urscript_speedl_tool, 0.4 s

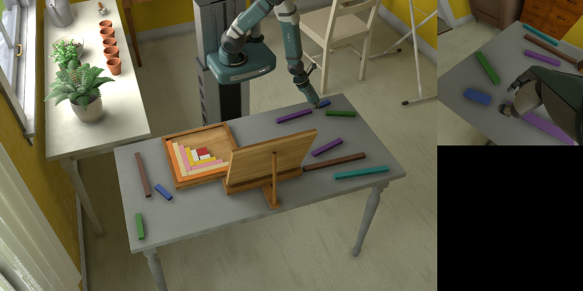R 392 1394 1611, 24 88 41, 36 31 -88, 20, tips 15 22 124, 16 71 125, 6 44 75. Base. Camera 2216, -4 72 69, 100 5 0

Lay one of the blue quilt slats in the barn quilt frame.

speedl(in_tool([0.127, -0.028, 0.085, -0.13, 0.07, -0.60]), a=5)
rq_move(201)
set_thumb([0.000, 0.000, 0.000])
set_index([0.000, 0.000, 0.000])
set_middle([0.000, 0.000, 0.000])
set_base([0.000, 0.000, 0.000])
